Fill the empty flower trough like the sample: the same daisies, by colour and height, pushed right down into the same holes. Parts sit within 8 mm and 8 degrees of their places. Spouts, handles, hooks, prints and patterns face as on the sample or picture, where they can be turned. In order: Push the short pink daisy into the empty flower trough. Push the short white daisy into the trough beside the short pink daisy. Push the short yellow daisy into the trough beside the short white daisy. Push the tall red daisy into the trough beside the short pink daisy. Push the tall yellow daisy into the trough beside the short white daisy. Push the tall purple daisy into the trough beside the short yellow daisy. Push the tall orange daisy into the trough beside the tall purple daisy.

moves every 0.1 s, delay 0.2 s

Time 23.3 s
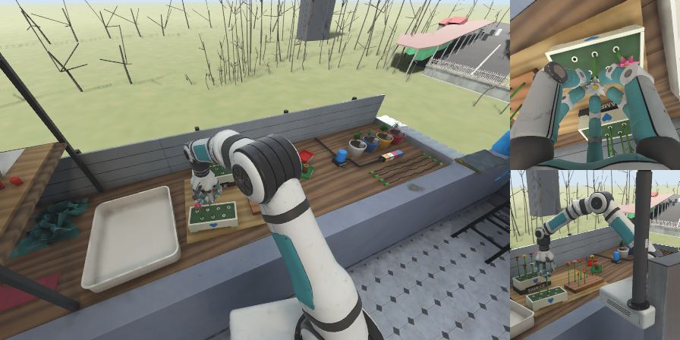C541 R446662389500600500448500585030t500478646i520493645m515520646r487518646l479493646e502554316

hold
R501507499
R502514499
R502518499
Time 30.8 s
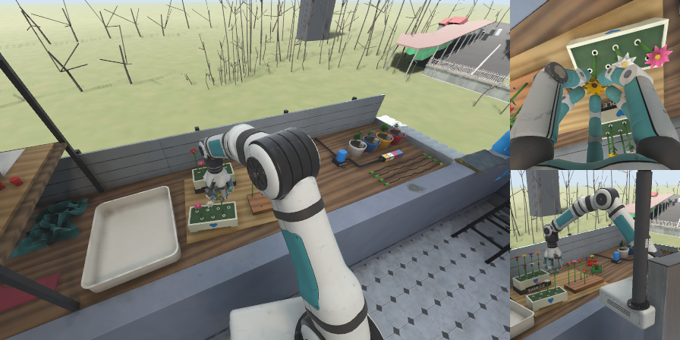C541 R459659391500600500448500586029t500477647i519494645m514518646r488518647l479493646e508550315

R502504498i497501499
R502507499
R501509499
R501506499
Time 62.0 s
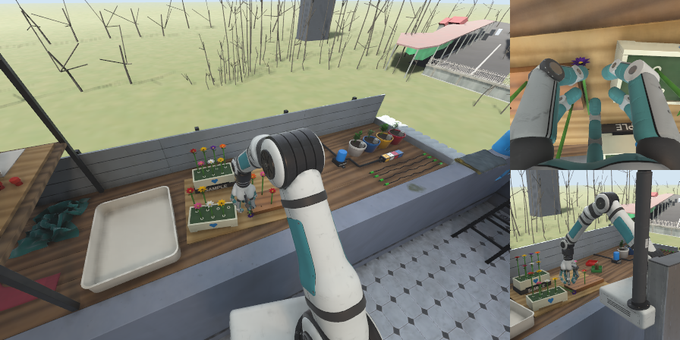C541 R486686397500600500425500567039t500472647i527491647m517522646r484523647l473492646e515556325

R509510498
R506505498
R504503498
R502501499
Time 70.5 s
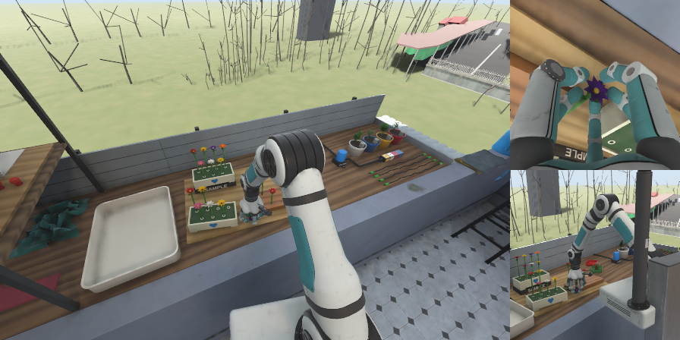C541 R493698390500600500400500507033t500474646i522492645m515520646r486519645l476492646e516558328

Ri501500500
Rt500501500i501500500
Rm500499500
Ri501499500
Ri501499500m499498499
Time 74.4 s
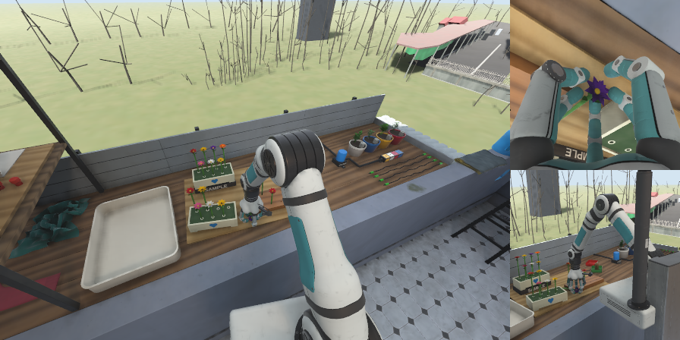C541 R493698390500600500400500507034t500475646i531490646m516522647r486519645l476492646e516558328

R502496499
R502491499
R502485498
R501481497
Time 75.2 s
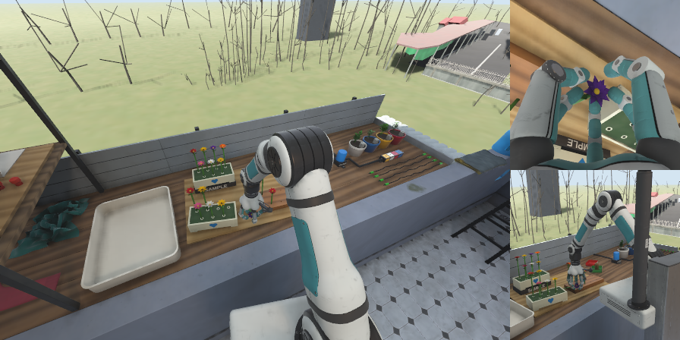C541 R493690389500600500400500507034t500475646i531490646m516522647r486519645l476492646e517554324

R502479498
R502479498
R502479497m500499500
R502479497
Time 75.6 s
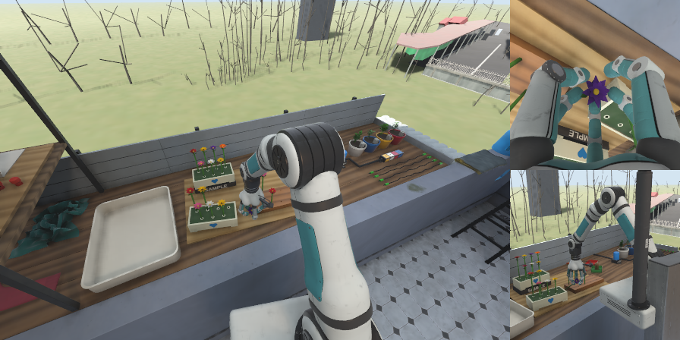C541 R493681388500600500400500507034t500475646i531490646m516522646r486519645l476492646e519549319

R501479497
R501479497
R501484498m499500500
R502491499
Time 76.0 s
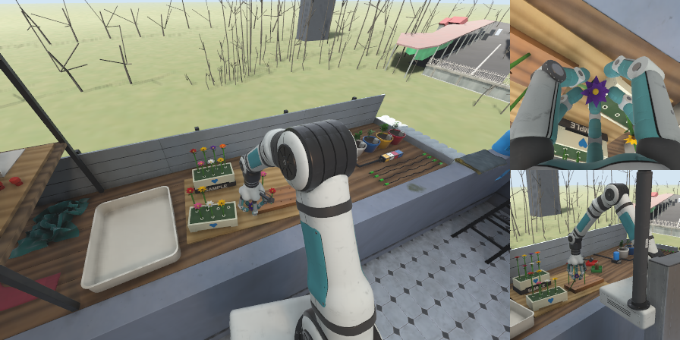C541 R493673387500600500400500507034t500475646i531490646m516521647r486519645l476492646e521546314

hold
hold
hold
R501496498
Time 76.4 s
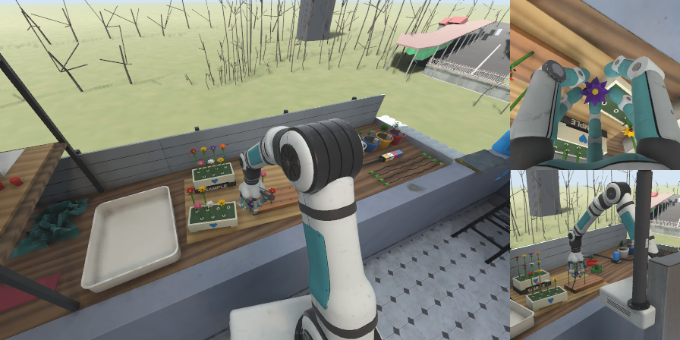C541 R494670387500600500400500507034t500475646i531490646m515522647r486519645l476492646e522544312

R501494497
R501495498
hold
hold
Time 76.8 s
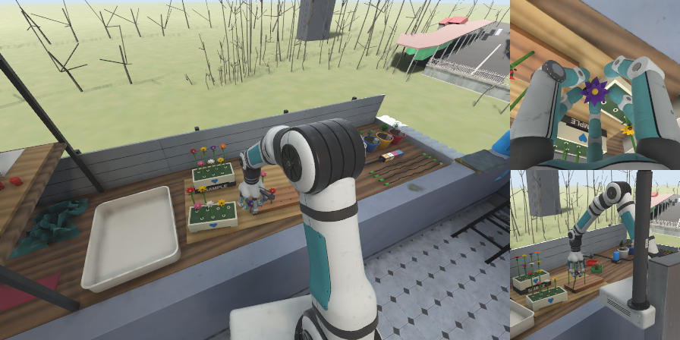C541 R494668387500600500400500507034t500475646i531490646m515522647r486519645l476492646e522544311

hold
R501499501
R501500503
R500499507
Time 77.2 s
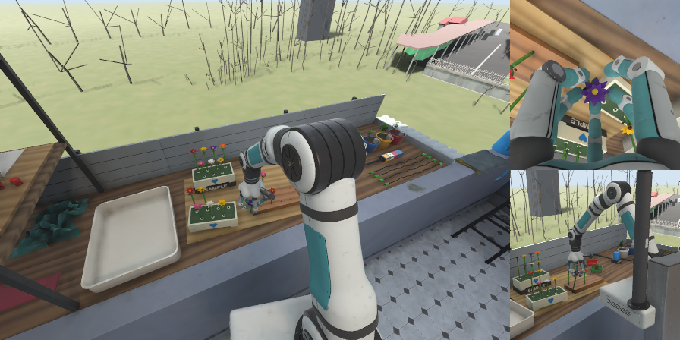C541 R493668387500600500400500507033t500475646i531490646m515522647r486519645l476492646e522544311

R500498510
R499497513
R499497514
R498496516
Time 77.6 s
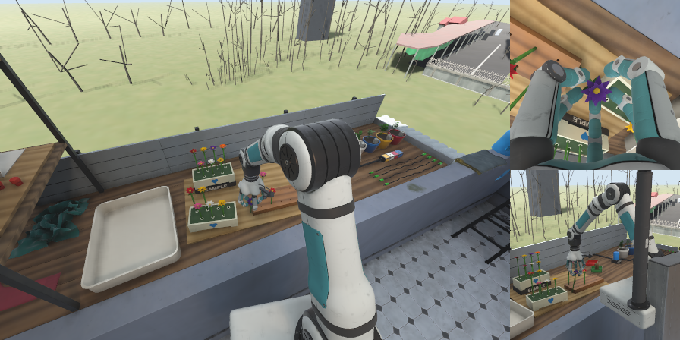C541 R493668391500600500400500507033t500476646i531490646m515521647r486519645l476492646e521545313

R499497517
R499497516
R499498515
R499498514
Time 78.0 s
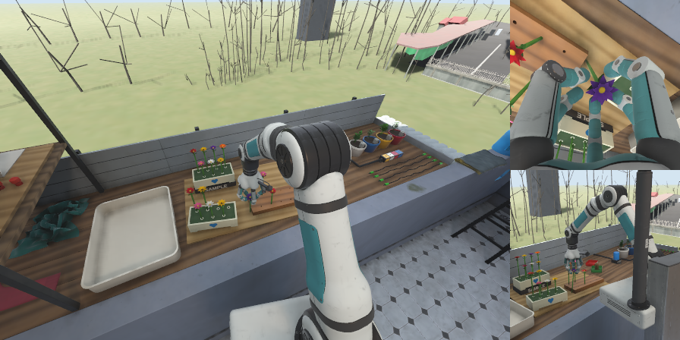C541 R492667398500600500400500507033t500476646i531490646m515521647r486519645l476492646e520548317

R499499511
R500499508
R501498505
hold
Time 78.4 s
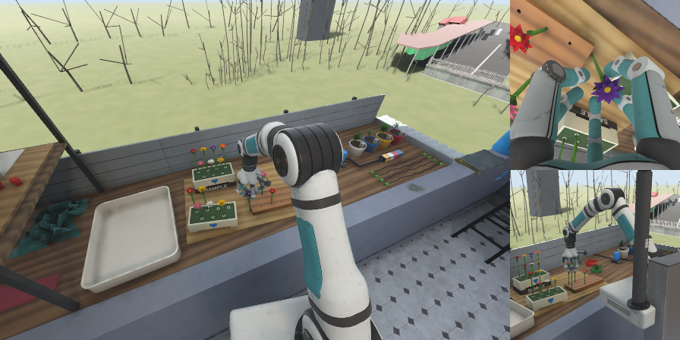C541 R491667404500600500400500507033t500476646i531490646m515521647r486519645l476492646e519551321

hold
R501499499
hold
Rt500500501i499500500m499498500r499501501l500500501
Rt500503501i496502500m497496500r501498501l503501501
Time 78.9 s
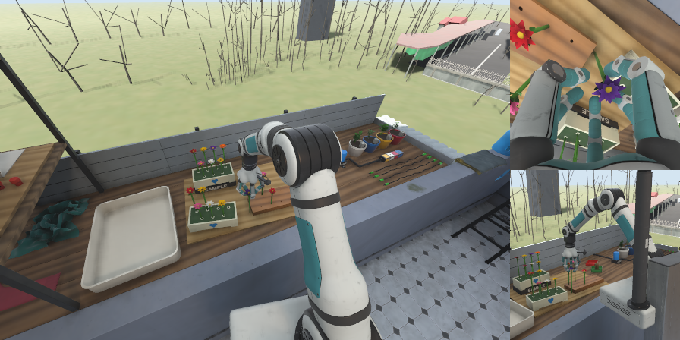C541 R491667405500600500400500507033t500476646i531490646m515521647r486519645l476492646e519551322

Ri493503500m497496500r503495501l506502501
Rt500505500i490504500m497496500r502497501l505501500
Rt500505500i489504500m497495500r503497500l505502500
Rt500505500i490503500m497495500r503497500l505502500
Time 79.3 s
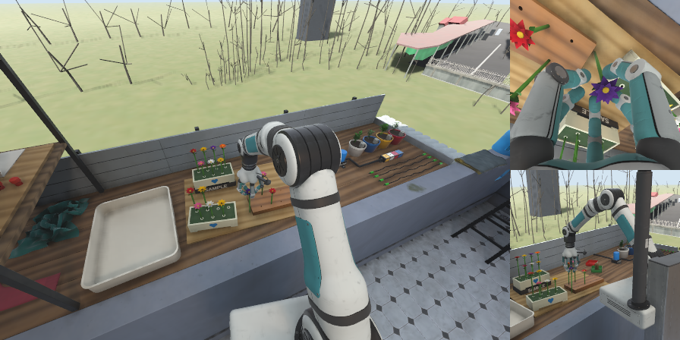C541 R491667405500600500400500507027t500478647i527491646m513518647r487517647l479493647e519551322

Rt500502499i498500498m498496498r503496498l504502498
Rt500503499i499500498m498497498r503496498l505501498
Rt500501500i498501500m499499500r500499500l501500500
Rt500502500i497501500m499498500r501499500l502500500
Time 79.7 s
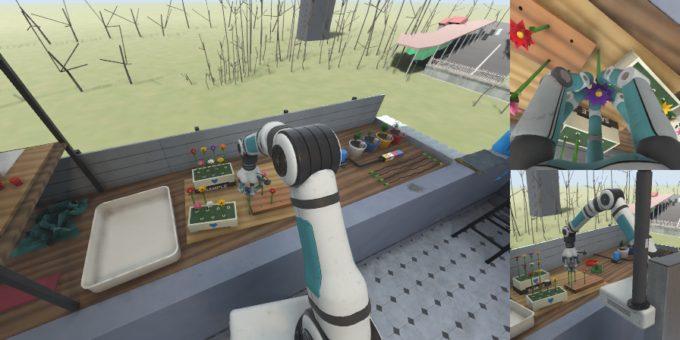C541 R491667405500600500400500507017t500483646i518494646m510513646r491513646l485495646e519551322

hold
Ri497501499m498498499l502501499
Rt500501499r501499499l502501499
hold
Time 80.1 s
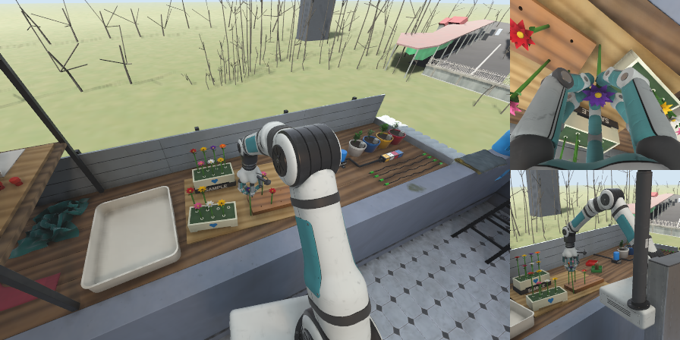C541 R491667405500600500400500507014t500485646i516495645m509512646r491512646l486495646e519551322

hold
R501498499m500499499
R501497499
R501494499
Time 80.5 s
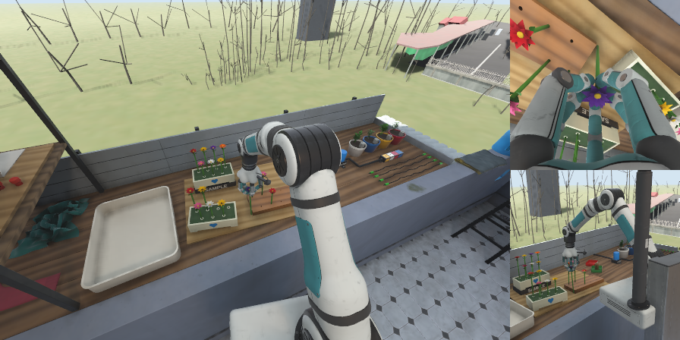C541 R491667405500600500400500507012t500485645i514495645m508512646r492511645l488496645e519551322

R501492499
R502491499
R502491499
R501492499
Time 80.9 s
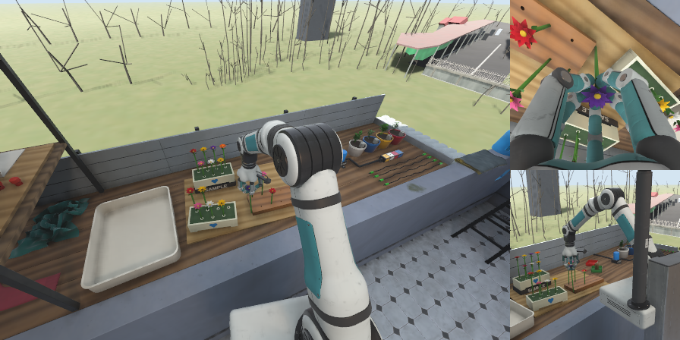C541 R491664405500600500400500507012t500486645i514495645m508511645r492511645l488496645e520551321

R501494499
R501496499
hold
hold
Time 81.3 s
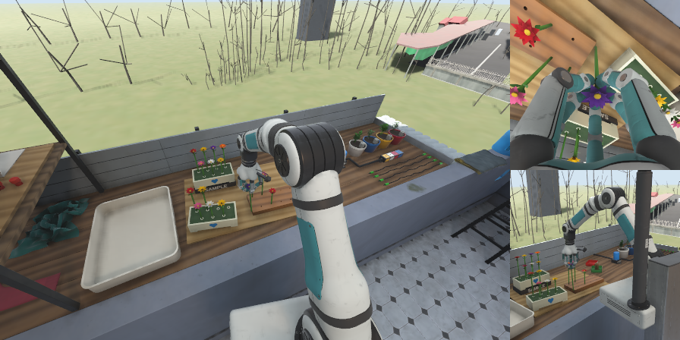C541 R491662405500600500400500507012t500486645i514495645m508511645r492511645l488496645e520550320

hold
Rt500503499i496501498m497496498r503496498l504501498
Rt500506497i492503495m495492495r505493495l509503495
Rt500506497i492503495m494492495r505492495
Rt500504498i495502497m496495497r503495497l505502497
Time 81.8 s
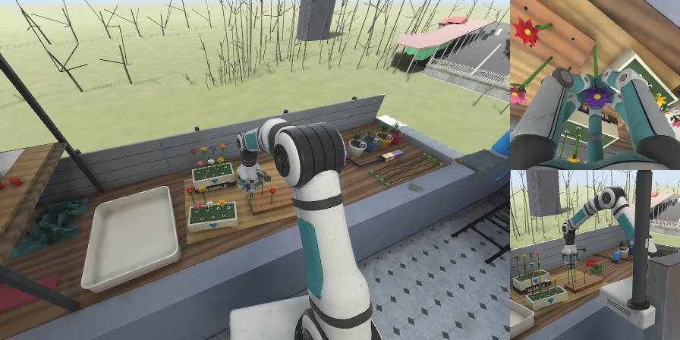C541 R491662405500600500400500507009t500487645i513496644m507510644r493510644l489496644e520550320

Rt500502500i498500500m499498499r501499500l503500499
Rt500501500
hold
Ri498500499
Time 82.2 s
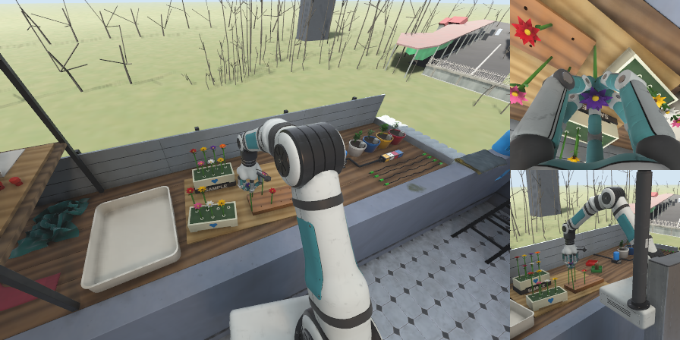C541 R491662405500600500400500507005t500488645i510497643m506508644r494508643l491497644e520550320

hold
R500497499
R497495498
R493492498501501501500
R490490498501502501500
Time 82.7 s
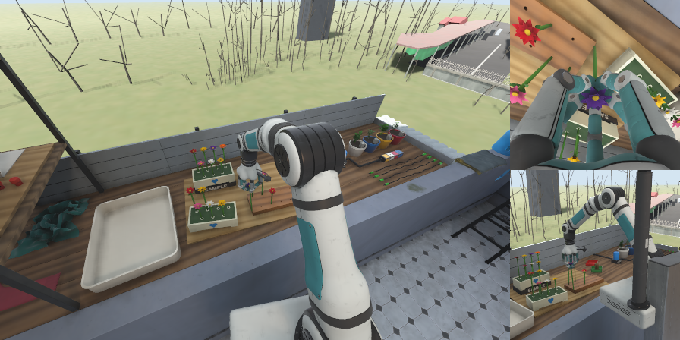C541 R491661405500600500400500507006t500488645i511497644m506508644r494508644l491498644e520550320

R488488498501505500500i497500498
R486487498501509500500
R484487498501513500500
R483487498500515501500
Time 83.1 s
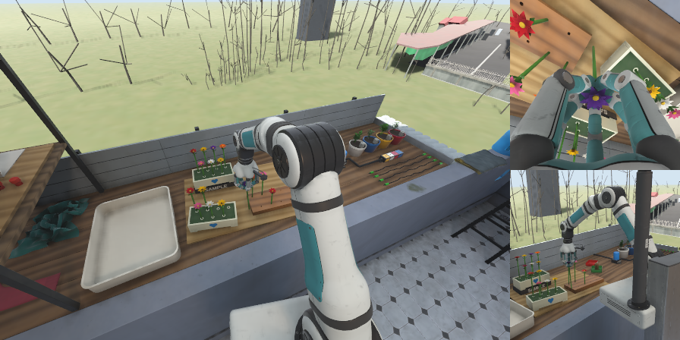C541 R486658404500600501401500511006t500488645i511497643m506508644r494508644l491498644e519549318

R482487498500516501500
R481487498501517501500
R480489497501518500500m499498499
R479490497501518501500
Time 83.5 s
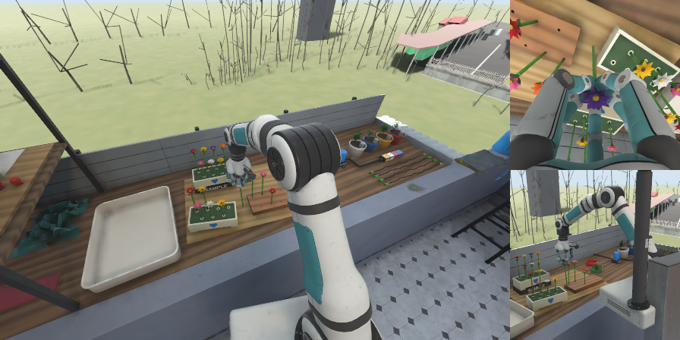C541 R479653404500600502405499531006t500488645i510497643m506508644r494508644l491498644e516549317

R479493497501518501500m499497499l503501498
R479495498501519501500m499498499l503500498
R479496498501518501500
R479498498501517501500i496500498m499497498
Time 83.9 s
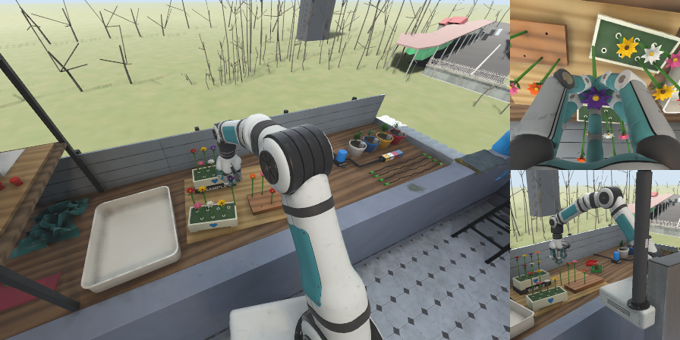C541 R469649403500600504417498555006t500488645i510497643m506508644r494508644l491498644e513549316

R480499497501517501500i497499499m499498499
R482500497501516501500
R484501497501513501500i498501499
R486502497501511501500
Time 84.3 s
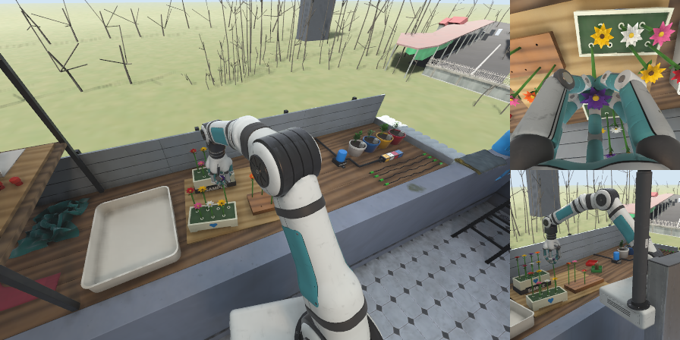C541 R460648403500600505434496575005t500488645i510496643m506508644r494508644l491498644e509551317

R488502498500508501500
R491503498500504501500
R494504498i498500499
R497502499
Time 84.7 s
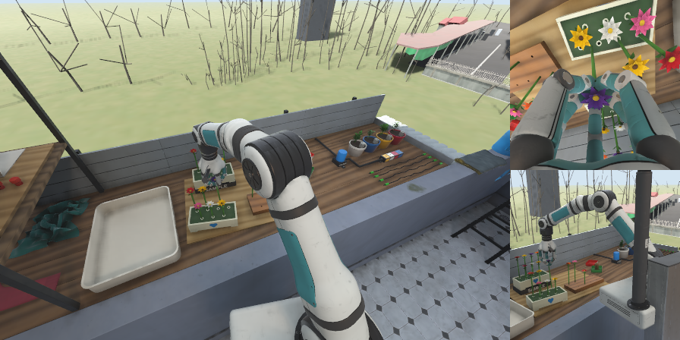C541 R453649402500600506448495585006t500488645i511497643m506508644r494508644l491498644e506553317

R500501499
hold
hold
hold
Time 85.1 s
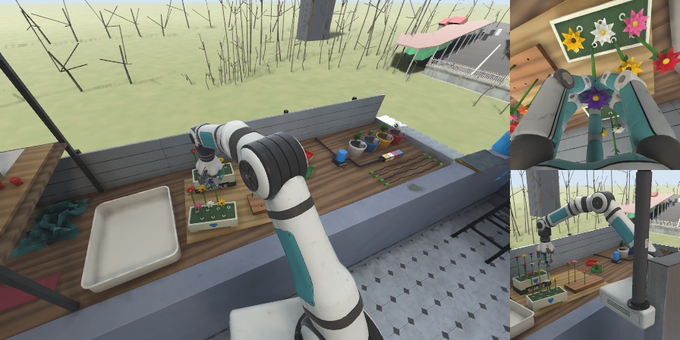C541 R451651402500600506448495585006t500488645i511497643m506508644r494508644l491498644e505554318

R502500499501500502500
R502501499501500504500
R502500499501500504500i498499499
hold
Ri498501499
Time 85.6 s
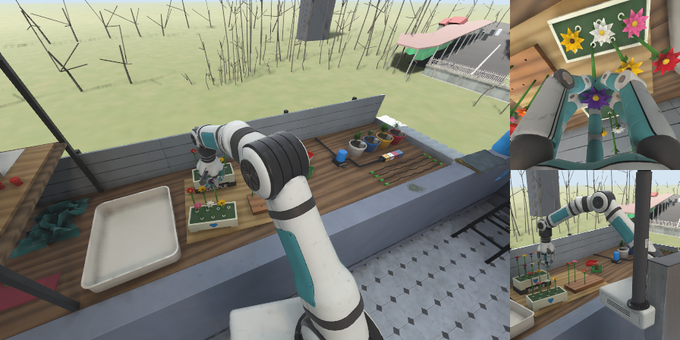C541 R451652402497600507449493585006t500488645i511497643m506508644r494508644l491498644e506553317

Ri498501499
Rm499498498
R502499499
hold
R502500498i498500499m499498499
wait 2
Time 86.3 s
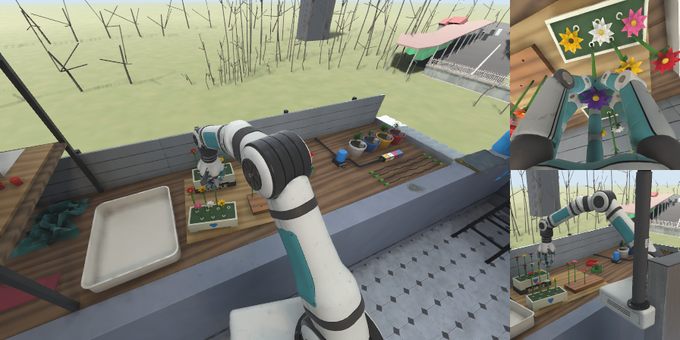C541 R451652402495600507449491585006t500488645i511497643m506508643r494508644l491498644e506553317

hold
R502500499
R502503499
R502506499
R501507499
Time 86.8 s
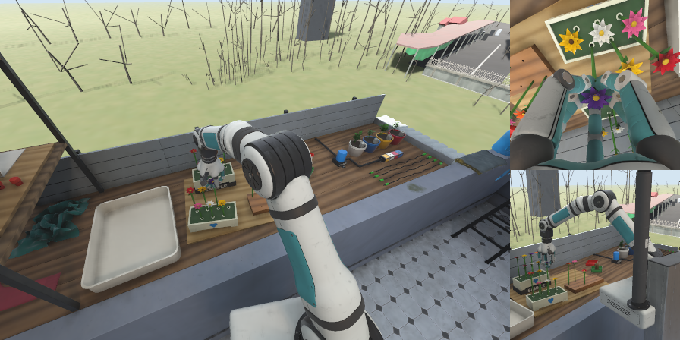C541 R451652402495600507449491585006t500488645i511497643m507508644r494508644l491498644e506553317

R501507499
R501506499
R501504499m498498499r501498499
Rt500502499i497501498m497497498r502497498l503501498
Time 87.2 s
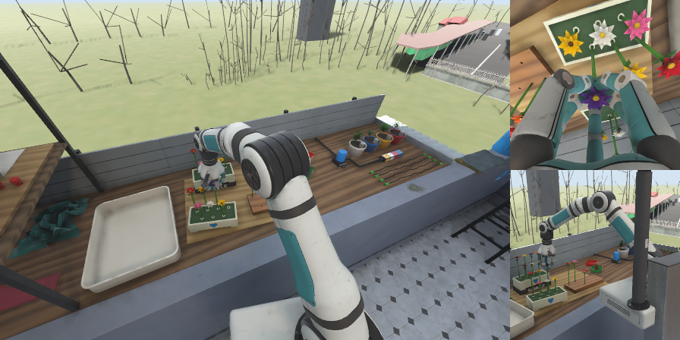C541 R451655402495600507449491585005t500488645i511497643m506508644r494508643l491498644e506554318

Rt500503498i496501497m496496497l504502497
Rt500504498i495502497m496495497r503496497l505502497
R501499499
hold
Rt500503498
hold
Rt500502499i496501498m497496497l504502498
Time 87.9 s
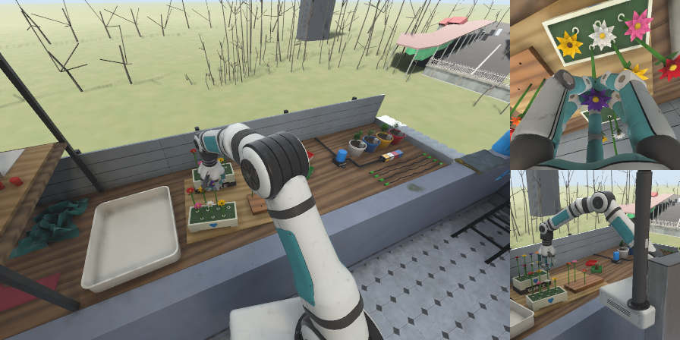C541 R451656402495600507449491585004t500489645i511497643m506508644r495508643l491497643e505554318

Rt500501500i498501499m499498499r501498499l502501499
Rt500500501i501500500m500501500r500501500l499500500
Rt500499500m501501500r499501500l498500500
Ri502500500m502501500r499501500l498500500
Rt500498499i502499500m502501500r499501500l497499500
Rt500497500i503499500m503502500r499502500l496499500
Rt500493501i507498501m506506501r496506501l492497501
Rt500489501i512496502m508510501r493510502l487496502
Rt500486502i515495503m509513502r490513503l485495503
Rt500486501i515495502m508513502r490513502l485495502
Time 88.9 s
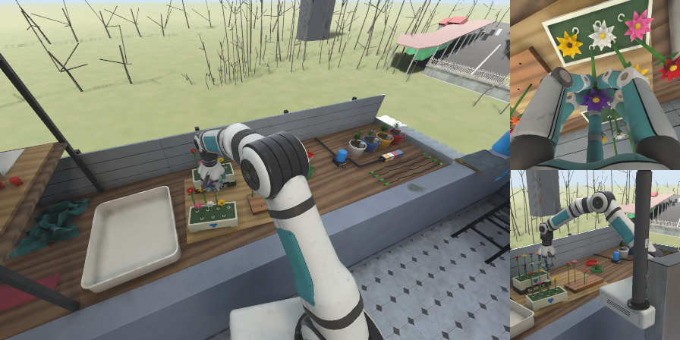C541 R451656402495600507449492585012t500485645i514495643m509511644r493510643l486496643e505554318

Rt500490501i510497502m506509502r493509502l490497502
hold
Ri501500501l498499501
Rm500501500r499501500
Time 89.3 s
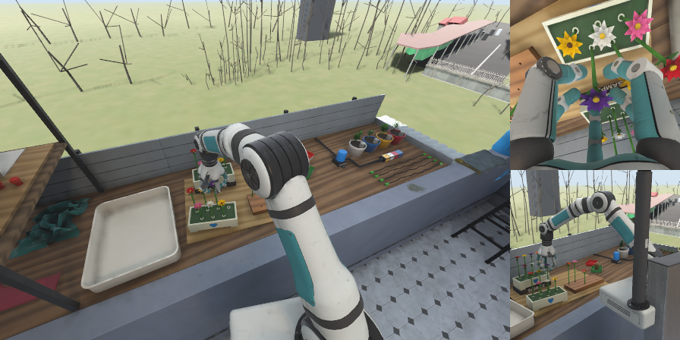C541 R451656402495600507449491585045t500469646i530490646m519524646r482524646l470491646e505554318

R502499499
R502500499
hold
hold
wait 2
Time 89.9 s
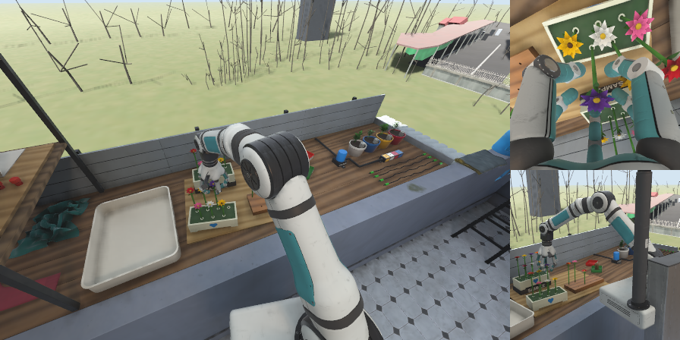C541 R451657402495600507449491585050t500467646i531490647m519526646r481526647l468490647e505554318

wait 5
R502498499
R501497499
R501495499499500500500
R501493499499500499500
R502490499498500499500
R501486499497500498500
